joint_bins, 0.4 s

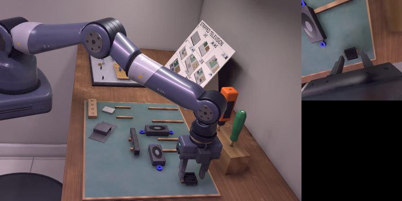R joints 59 80 20 0 80 52, 410 -582 42, 0 1 -100, 93 -36 0, 50. Torso joints 523. Base. Camera -112 -1053 635, 51 71 -48, 85 -51 14

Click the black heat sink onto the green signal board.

128 128 131 128 125 128 117 128 128 128 128
